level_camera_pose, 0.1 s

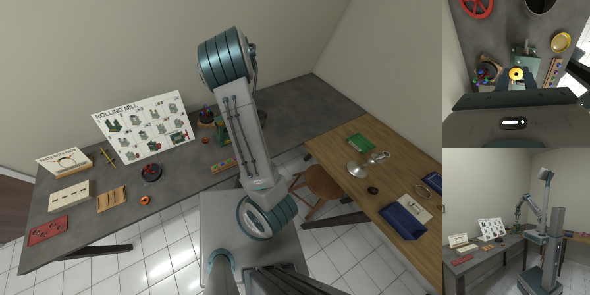R 67 524 615, 0 100 1, 58 1 -81, 29. Base. Camera 1566, 0 85 53, 100 0 0
R517631404500600501558501419029 B500500500

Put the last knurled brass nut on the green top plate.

R517633403500600500565500424000
